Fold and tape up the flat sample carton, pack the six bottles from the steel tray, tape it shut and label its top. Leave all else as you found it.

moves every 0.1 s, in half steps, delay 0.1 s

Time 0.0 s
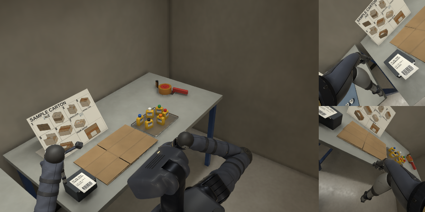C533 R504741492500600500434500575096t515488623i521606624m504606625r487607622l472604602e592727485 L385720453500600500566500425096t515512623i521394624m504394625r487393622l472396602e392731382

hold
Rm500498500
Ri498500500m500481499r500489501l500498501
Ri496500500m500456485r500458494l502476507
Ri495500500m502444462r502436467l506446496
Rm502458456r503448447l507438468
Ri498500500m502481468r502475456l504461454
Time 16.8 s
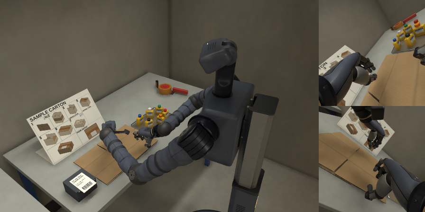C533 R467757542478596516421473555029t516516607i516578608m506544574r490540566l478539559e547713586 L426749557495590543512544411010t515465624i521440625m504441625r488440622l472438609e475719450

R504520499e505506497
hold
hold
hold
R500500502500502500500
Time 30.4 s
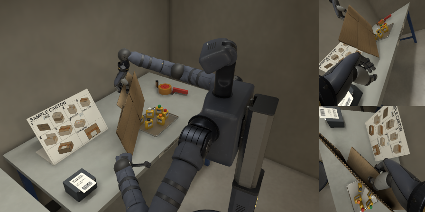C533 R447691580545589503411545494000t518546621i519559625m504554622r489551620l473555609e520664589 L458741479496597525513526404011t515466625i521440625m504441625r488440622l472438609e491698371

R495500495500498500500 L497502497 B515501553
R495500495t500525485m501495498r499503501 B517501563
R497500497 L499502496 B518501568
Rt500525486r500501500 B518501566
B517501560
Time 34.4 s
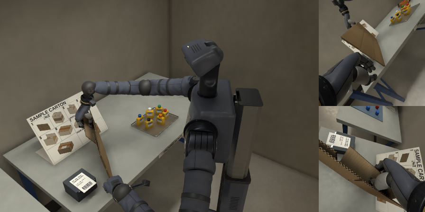C533 R401716532530595513415533459000t515545621i519557624m505557624r487556623l473557609e475680573 L449741444488597523545526414011t515466625i521440625m504441625r488440622l472438609e518698354

Le477454483
Le475452484
Le476456487
Rt501525486i501478489l501497499 Le477460491
Le480462493
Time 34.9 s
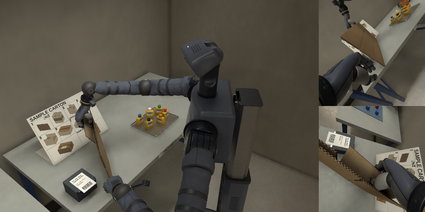C533 R401716533529595514414533460000t514545621i519557624m504557624r487556623l472558610e475680573 L449741444488597522545525414011t515466625i521440625m504441625r488440622l472438609e513688350

Le484468494
Le484472496
L500500502e483474498
Le485476498
Le487476497
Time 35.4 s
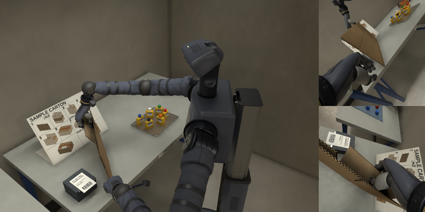C533 R401716533529595514414533460000t515545621i519557624m504557624r487556623l472557609e475680573 L449741444488597522545526414011t515466625i521440625m504441625r488440622l472438609e508680349

Le487478499
Le487478499
R502500500 L500502506
R516500504t502525485i500477488m500490494r500499500l501498500 L502508541500502500500e469518516
R527500510 L503516576500504500500
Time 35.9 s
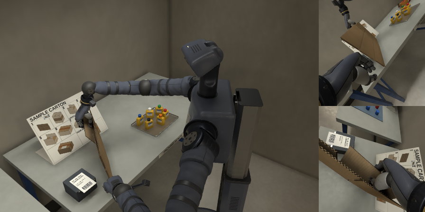C533 R401716532529595514414533460000t515545621i519557624m504557624r487556623l472557609e475680573 L449741445488597523545526415011t515466625i521440625m504441625r488440622l472438609e504675349

R521502511500500500500 L494512574
L486504551
Rt502526486i498479489r501500500l501499500 L482500535
R498502500502502500500 L483500531
R498502500500512500500 L491498521m500499500
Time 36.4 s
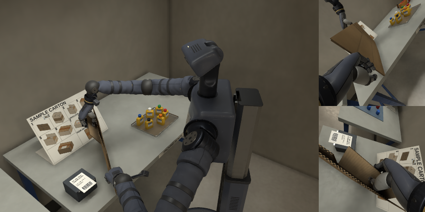C533 R405716534529595514414532459000t515545621i521557624m503556624r487556623l472557610e477681576 L447743460488597523544525414011t515466625i521440625m504441625r488440622l472438609e494685357

R500502500500520500500t502525486m502491495r500497498l500499499 L501498510500498500500
R502502500500524500500 L508498506
R500502498500526500500 L508500506r500497500
R500500498500526500500r501494498l500496499e500496502 L507500504500500500500
R500502498500524500500 L508500506r500496501
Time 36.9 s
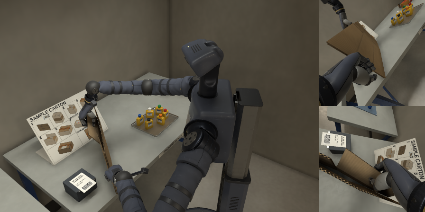C533 R404716535531595509409533474000t514544621i520556624m505556624r487557623l472559610e478681577 L447743463488597523545526414011t515466625i521440625m504440625r488442621l472438609e493688358

R500502498500524500500 L515500511500498500500
R500502498498522500500 L523500517500496500500r500496501
R499500496499520502500t505528485i500482490 L533502523498494499500
R500502498500516502500 L539502531498492499500
R498502499500514500500 L542502545498490499500
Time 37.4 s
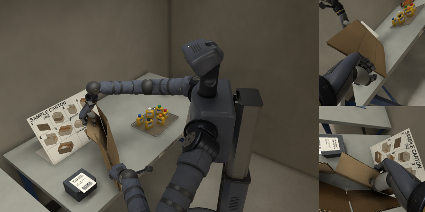C533 R405716535532595503406532491000t513542621i520554623m505556623r488557623l472560610e478681577 L451743466487596523548527417011t515466625i521440625m504440625r488440622l472438609e495691359

R498504500498512500500 L543502555498490499500
R498504500498510500500t506529484i497484491r500495498l500494499 L540502566500488498500
R498504500500508500500 L534504576498488499500
R498504500500506500500 L526502580498488499500e478574586
Rt506530483i493485492m500491495l499497499 L521502581498488499500m499500500r499497500e478568592
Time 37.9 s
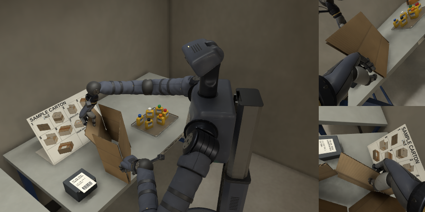C533 R404716535532595501405532499000t514542622i527553623m505555623r487556623l473558610e478681577 L462743480484596522557527423011t515466625i521440625m504441625r488440622l472438609e495709371

R500504498 L515504583498488499500e480562600
R499504496498498499500 L511506584498488499500
R500504498t509530483i499482491r501496499 L505504583498486499500r500498501
R501504498500498500500 L500502582498486499500
R501504498500496500500 L494500582500484498500r501500501
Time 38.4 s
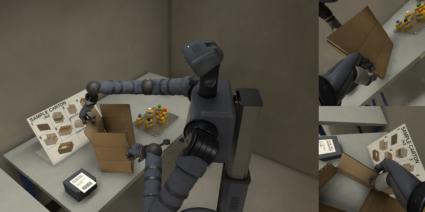C533 R404715536532595500405532499000t513542621i519554623m505555623r487556623l471557610e478681577 L466743502481596519566527430011t515466625i521440625m504441625r487438622l472438609e491725397

Rr500498500l502498500 L490500581500484498500e489518604
R501506498502496500500 L481502579500484498500r501501500e479502596
Rr499500500l501499500 L472502577500484500500m500498501r500501499e482496591
Rt508530483r500502500 L462502571500484500500e489494585
R500506498 L455500567500484500500e492490581
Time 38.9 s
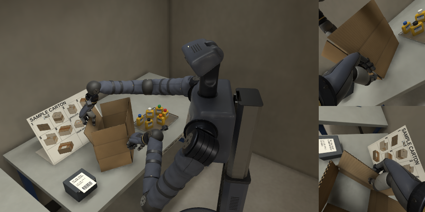C533 R404715536532595502405532496000t515542621i522554623m505555623r487556623l473556610e478681577 L463743523479597516576526440010t515466625i521440625m504442625r488439622l472438609e488729424

Rt509530483m499492496r501496498l501500500 L450500564500484498500e484480574
Rr501493497 L453500557500486498500m500498500e468466562
R502506500500498498500 L478500520500494500500e463470518
Ri497482491m501493496r500497499l500498499 L507502478502504500500m499498500e478488470
R501506498500496500500 L529502445502510500500e494506437
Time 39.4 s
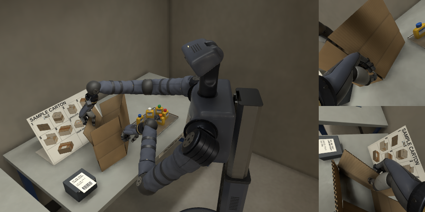C533 R404715536532595501405532496000t516542622i523554623m503555623r488555622l473557610e478681577 L453743538478597513582526449011t515466625i521440625m504441625r487439621l472438609e482723440

L541500432502514500500
R501504498502496500500m500492496r500499500l501499500 L544502429500516498500
L542502430500516498500
R500504498500498500500 L534502423500516498500
Rt508530482i498481490r501500500 L525502419500516500500m501500500e502488402
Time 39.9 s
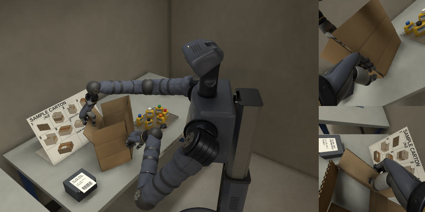C533 R404716535532595503406532493000t516543621i522555623m504555623r487555623l473556610e478681577 L463743522479596516576526440011t515466625i521440625m503439625r487439621l472438609e483725421

L518502417500518500500
L517502413500518498500
Ri501482491r500499499 L519502402500516498500m500501500
L517500403500514498500
L511500437500510500500e514462424
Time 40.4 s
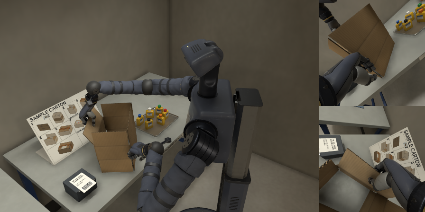C533 R404716535532595502406532492000t515543621i518555623m503555623r488556623l473556610e478681577 L468743499482596519566526430011t515466625i521440625m504439625r487439621l472438609e486719393

Ri500481491r500497499 L505500478
hold
L499500502498500499500
Rt508530482r500499500l500499500
hold
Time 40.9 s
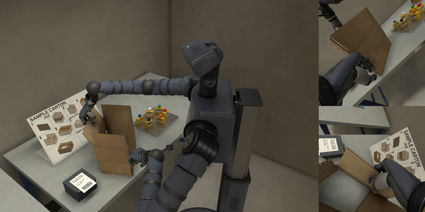C533 R404716535532595502406532492000t516543621i520555624m503555623r487555622l473556610e478681577 L470743491483597520563526427011t515466625i521440625m504440625r487439621l472438609e487714383

R499504502502502500500 L498502499500502500500
R497502503500508500500 L482502486500508500500
R495500503500514500500r499500500l500500499 L466502473500514500500
R492498502500512500500 L462500489500512500500
R490496501 L469498514
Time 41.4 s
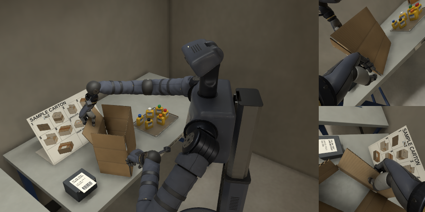C533 R404715535532595501405532497000t516543621i520555624m503555623r487556623l473557610e478681577 L466743488484597520559526423011t515466625i521440625m504440625r487439621l472438609e486710379

R488494503 L473498532500500500500
R487494505t508528484i500482491m501494497r501497498l500498500 L473500540500496500500
R484494504 L479500555500492500500
R482498501 L483500570500486500500
R478500502t507530483i503480491m501491496r501499500l500498500 L480500577500484500500e478530592
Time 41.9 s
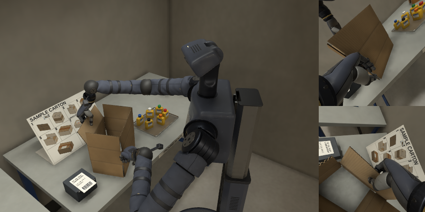C533 R401714536532595500405532499000t516544621i517556624m504555623r487554622l473556609e476680575 L459743496484597520559526423011t515466625i521440625m504440625r487440621l472438609e481711387

R476504504 L476500578500484500500r500501500e477522590
R477506506 L469498574500486500500
R478508503i499478489r500499500 L466500570500486500500
R484506502t505530482m501490495r500498500l500501500 L462500569500486502500r500499501
R490506501 L462500571500484502500
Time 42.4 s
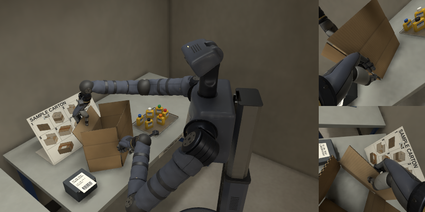C533 R394715537532595500405532499000t518544621i522556624m504555624r488554622l473554609e473678570 L452743516482597518569525432011t515466625i521440625m504440625r488441621l472438609e475717411

L460498570500484500500
Rr500499500l500498499 L459500568500484500500r500499500e492492581
L452500562e489484569
Rm500489494l501500500 L449500552500496500500e489480554
L462498530r500498500
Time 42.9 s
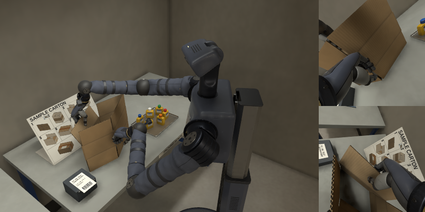C533 R393715537531595500405531499000t518544621i520556624m505555624r488555623l473554609e472677569 L441743535479597515577525442010t515466625i521440625m504442625r488441622l472438609e473716433

L483498506
Rt505531482i499480491m500490495l499499500 L512498474502504500500m500498500r499495500
R506514500501502496500 L535498452502506500500r499494501
Rt505532481m500490495r500497499l499500500 L545500435500508500500m499497500r499498500
Ri496481490l501498499 L547502432500510498500r500501500
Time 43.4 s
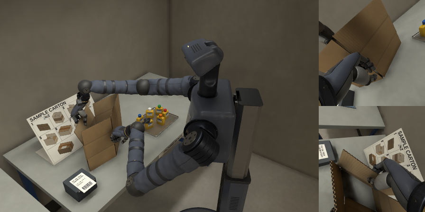C533 R393715537532595500405532499000t518543622i523555624m504555623r487556623l473556610e472677569 L441743534479596516576526441011t515466625i521440625m504441625r487439621l472438609e474717431

L541502428500514498500e504500417
L535502425500516498500e502492409
L525500421500518500500m500501500
Rt504532481r500498499l501499500 L519502419500518498500
L512502418500516498500
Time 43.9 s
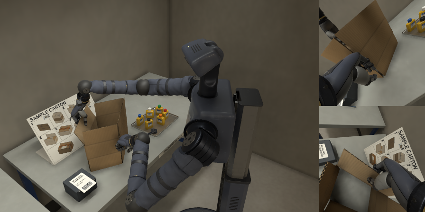C533 R393715537532595500405532499000t518543622i523555624m504555623r487556623l474556609e472677569 L451743515481596518568527432011t515466625i521440625m503439625r487440621l472438609e475717410

L510500419500516498500
L515500412500516500500e520458398
L519500411500514500500e526454400
L514502441e521468437
Le507488480
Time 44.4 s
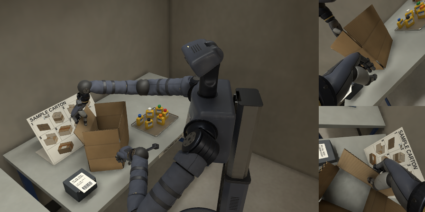C533 R393715537532595500405532499000t518543622i523555624m504555623r487556623l474557610e472677569 L455743493484596521558526423011t515466625i521440625m503440625r487440621l472438609e481708383

hold
hold
Rt503532480i497480490r501497499 L498500500
hold
hold
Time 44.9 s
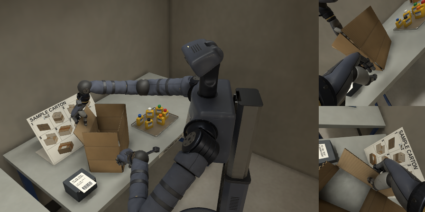C533 R393715537532595500405532499000t518543622i522555624m504555623r487556623l474557610e472677569 L455743490484597521558526423011t515466625i521440625m503440625r487440621l472438609e482706380

L498500500
hold
hold
hold
hold
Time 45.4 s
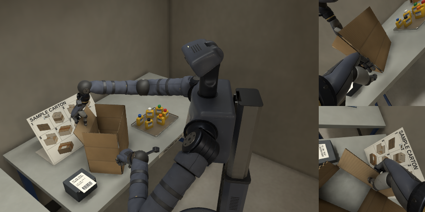C533 R393715537532595500405532499000t517543622i520555624m504555623r487556623l474557610e472677569 L455743490484597521558526423011t515466625i521440625m503440625r487440621l472438609e482706380

R498500500500500500500
hold
hold
hold
Rt503529484i500481491r500498500l501500499 L482484494
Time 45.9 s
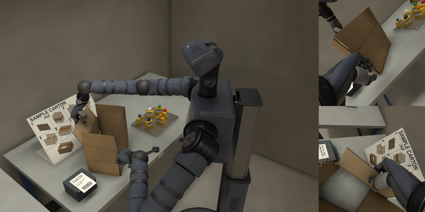C533 R393715537532595500405532498000t517544621i519556624m504555623r487555623l474556610e472677569 L455743490484597521558526423011t515466625i521440625m503440625r487440621l472438609e482706380

Rt501514494i500491497m501495498r500499500l500499500 L462468489
Rt500499500i499500500m500501500r500501500l500501500 L453462487
R502502500t499499500i498502500m500502500r500502499l500502500 L456462488
Rt500498500i499503500m499503500r500504500l499503500 L456462490
R500500502t500497500i499504500m500504500r500504500l500505500 L457460494t500501500i500499500m501499500r500498500l500498500
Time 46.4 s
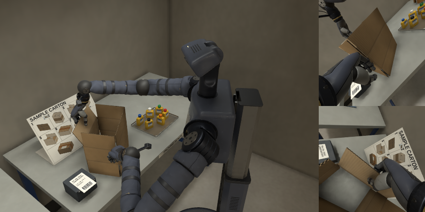C533 R393715537532595500405532499001t517541622i520558625m504557624r487557623l474558609e472677569 L445735487484597521558526423011t515466625i521440625m503440625r487440621l472438609e478700378

R500492502499502504500t499487501i500511500m500510501r501511499l499513500 L458462498498502500500
R500478502501502512500t499477501i501518500m500518501r501516499l500518500 L462464504498504499500t500504500i500496500m500496500r500496500l500496500
R503450503500502523500t499471502i501524501m500524501r501520499l498522500 L468464510498508499500t500506500i500494500m500494500r500495500l500495500
R503428505500500531500t499470502i501527501m500526501r500523500l499525498 L471464518498510499500t500504500i500496500m500496500r500497500l500497500
R510428514498496532500t500477501i501523500m501521501r500525499l499522495 L474466521496512499500t500508500i500492500m500492500r500492500l500492500
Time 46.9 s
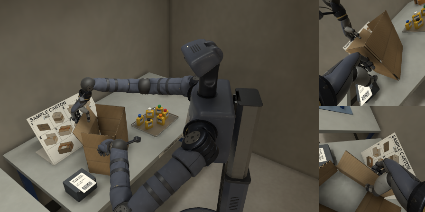C533 R393708537521598500402521500049t516516624i520580626m503580625r488577622l473581610e474677573 L435725488486597520555524420020t515471625i521436625m504435625r487435621l472433609e472692380

R517444525497488528500t500499500i501496499m501497500r499501499l501499499 L475468523496512499500t500504500i500496500m500497500r500496500l500496500
R526466537493478522500t500501499i500496499m500498499r500501499l501498501 L474468527496512499500t500510500i500490500m500490500r500490500l500490500
R533480547492470518500t500493499i500506499m500507499r500508500l500506497 L474468527495512497500t500503500i500497500m500497500r500498500l500497500e469466531
R535488555491468515500i500513500r500513500 L474466527495512497500t500510500i500489500m500490500r500490500l501491500
R537488555491468515500t500498500i500502500m500502500r500502500l500501500 L476466527498512499500t500503500i500497500m500498500r500498500l500498500
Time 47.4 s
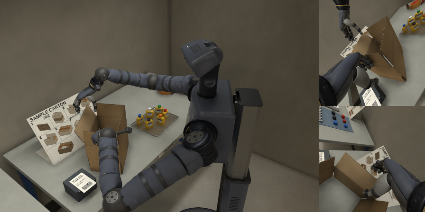C533 R398697546498600497402498482078t515501624i521594625m504593625r488595622l473594607e485679588 L428716494490598517546520413037t515479625i521427625m504427625r487426622l472424609e463684387

R537490555491466515500t500496500i500503500m500504500r500503499l499505498 L476466527498512499500t500510500i500489500m500490500r500490500l500490500
R537490555493466514500e562504550 L476466527496512499500t500503500i500497500m500498500r500498500l500498500
R537490557493466514500 L474466527496512499500t500510500i500489500m500490500r500490500l500490499
R537490557491468515500t500498500r500502500l500502499 L474468527496512499500t500503500i500497500m500498500r500498500l500498500
R537492557491468515500m500501500 L476468527496512499500t500510500i500490500m500490500r500490500l500491498
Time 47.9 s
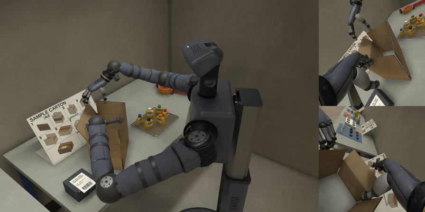C533 R407694560487598488413482453091t515494624i521600625m504600625r488600621l472600605e501682602 L422707502494599515536516408058t515490625i521416625m504416625r487416622l472413609e457677396

R537492557491466515500t500499500i500501500m500501500r500501500 L476466527496512499500t500503500i500496500m500497500r500497500l500498500
R537490557493466514500 L473466525496510499500t500511500i500488500m500489500r500489500l501493498
R535490557493466514500t500499500m500501500r500501500 L473468525497510497500t500504500i500495500m500496500r500496500l500497499
R537492555493466514500 L474468527497512497500t500512500i500490500m500488500r500489500l500491496
R534492551493468512500 L477470524496512499500t501513498i500492499m500487500r500487500l499489495
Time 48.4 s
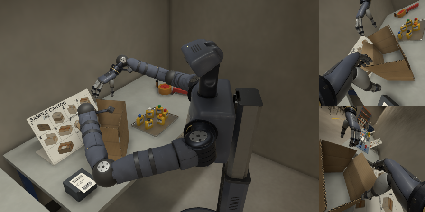C533 R417691575479595475435467432093t515493624i521601625m504601625r488601621l472600605e512683608 L415699509497599512526512404079t515500625i521405626m504407625r487406622l472406607e452671408

R520494532496480507500l500501500 L485480516l500491495
R507498511 Li500495499
L500498498
hold
R500500498500500500500
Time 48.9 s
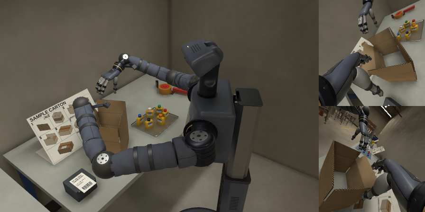C533 R420690580478593470445462425094t515492624i521601625m504601625r488602621l472599605e514684609 L412695511498599510522510403096t516512623i521394624m504394625r487393622l473399604e451668414

hold
L502500501
L502500501
hold
hold
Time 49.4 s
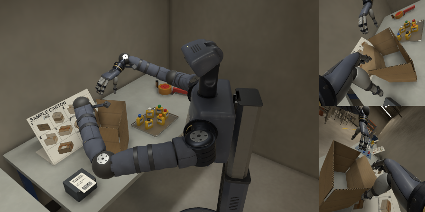C533 R420690580477593470445462425094t515492624i521601625m504601625r488602621l472599605e514684609 L413695512498599510522510403096t516512623i521394624m504394625r487393622l473399604e451668414

hold
R505514528500510500500t500505500i500495500m500496500r500495500l500496502 L501500529
R511530553500518500500t500512500i500487500m500488500r500488500l500489504 L500502556
R512542557500518500500t500512500m500488500r500488500l500489504 L500510564e496496557
R509548545500514500500t500511500i500489500m500488500r500488500l500491502 L501522553e499500544
R502560518500510500500t500512500i500488500m500488500r500488500l500488501 L502540531e502512522
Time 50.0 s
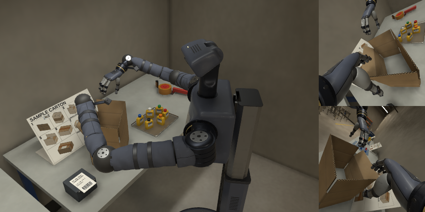C533 R422696589475593472438462431073t515502625i521590625m504591625r488592621l473590609e520685611 L412696521498599510522510403096t516513623i521394624m504394625r487393622l473399604e450668422

R499564494t500512500i500488500m500488500r500488500l500488500 L499556513
R495556472t500511500i500488500m500488500r500488500l500489500 L501550520
R494540460t500510500i500488500m500488500r500488500l500490500 L506534540
R493542448t500509500i500488500m500488500r500488500l500488500 L509520562
R491542440t500510500i500501500m500488500r500488500l500488500e495510495 L506520573
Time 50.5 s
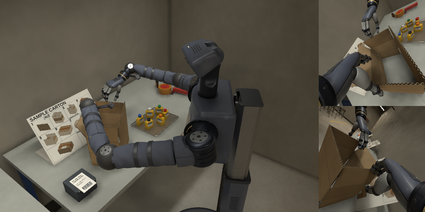C533 R421706586471592472436460434045t515518625i521584626m504574625r488574622l472574609e524689610 L414707529497599510522511403096t516513623i521394624m504394625r487393622l473399604e451672430

R489548441t500511500i499503499m500495500r500493500l500495500 L506532573498500499500t500498501e509496568
R490548451t500510500i499503499m500494500r500495500l500497500 L506538563498500499500e509488560
R494530467t500504499i500498500m500497500r500505500l500507500 L506528540t501491503
Rt500504498i500493500m500496499r500505500l500506500 Lt502488505
Rt501506498i500491500m500496499r500503500l500504500 Lt503487505
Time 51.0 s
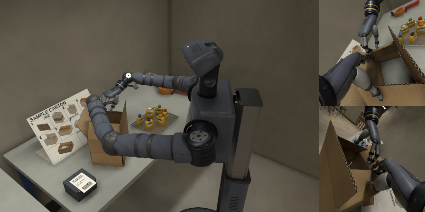C533 R419715574473592473435462434028t515531625i521587625m504561625r488563622l472564610e523693609 L415713544498600507522508403096t513520620i521394624m504394625r487393622l473399604e453671445

Rt501507498 Lt503486505
R501508498500498498500 L497508505t504486505
R513522493500496498500r500499500l500499500 L492524518498510500500t503486505e508502531
R523534486500494498500i500495500 L489542530496520499500t503486504e518502562
R521542486 L489556532491518498500
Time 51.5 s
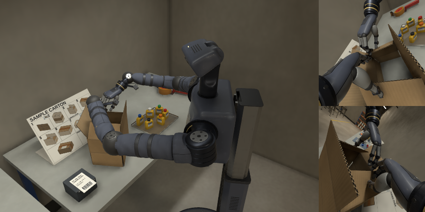C533 R420716572474593473436462433020t512535623i521582626m504557624r488566622l472568610e524693609 L415715545498600507519507402096t516514622i521394624m504394625r487393622l473399604e454671448

R514538490r500499500l500499500 L493558529489512499500t501489503
R506524492500498500500t503500501i500498500l500498500 L498540517492506500500i500498499
R498500500500500500500t503501501i500498500r500498500 L500500500500500500500t500494501i500495498
Rt502503500i500497500m500499500 Lt500498501i500495498
Rt501504499i500496499r500498500l500498500 L497494495t500499500
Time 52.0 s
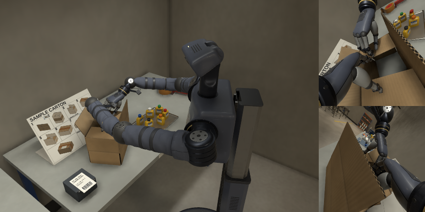C533 R424723571474593473437463432012t515540622i521576625m504557624r488564622l472566610e527695609 L414724550500600500510500400094t516505625i521398625m504394625r487393622l473399604e459672461

Rt500505498i500496499r500498500 Lt500502500i500496499
Rt500505498i500496499m500499499l500498500 Lt500504499
Rt501505499 Lt500505499
R500504498t501504499i500497500m500499499 L498508499t500506498
R501510496500498500500t501503499r500499500l500499500 L496518501500500500500t500506498
